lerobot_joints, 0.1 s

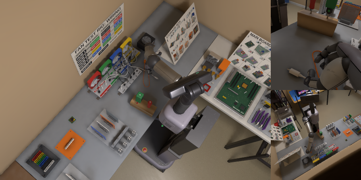R joints 90 4 -41 64 -124 97 44, 370 -283 860, -60 -3 -80, -6 100 0, 9, tips 14 24 91, 15 55 92, 5 37 62, -8 34 55. Torso joints 829. Base. Camera 73 456 2443, 19 -31 -93, -79 -61 5
{"j1.pos": 90.3, "j2.pos": 3.9, "j3.pos": -41.4, "j4.pos": 64.4, "j5.pos": -123.7, "j6.pos": 97.3, "j7.pos": 44.1, "grip.pos": 11, "thumb_x.pos": 14.2, "thumb_y.pos": 24.4, "thumb_z.pos": 90.8, "index_x.pos": 14.6, "index_y.pos": 55.0, "index_z.pos": 91.8, "middle_x.pos": 5.1, "middle_y.pos": 37.0, "middle_z.pos": 62.3, "ring_x.pos": -8.3, "ring_y.pos": 33.7, "ring_z.pos": 55.3, "t1.pos": 829.2, "forward.pos": 0.0, "left.pos": 0.0, "turn_left.pos": 0.0}

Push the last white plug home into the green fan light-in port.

{"j1.pos": 88.8, "j2.pos": 4.1, "j3.pos": -41.3, "j4.pos": 63.0, "j5.pos": -123.9, "j6.pos": 97.6, "j7.pos": 45.0, "grip.pos": 11, "thumb_x.pos": 14.3, "thumb_y.pos": 25.2, "thumb_z.pos": 90.8, "index_x.pos": 14.6, "index_y.pos": 55.1, "index_z.pos": 91.8, "middle_x.pos": 5.1, "middle_y.pos": 37.0, "middle_z.pos": 62.2, "ring_x.pos": -8.3, "ring_y.pos": 33.8, "ring_z.pos": 54.7, "t1.pos": 829.3, "forward.pos": 0.0, "left.pos": -0.1, "turn_left.pos": 0.0}
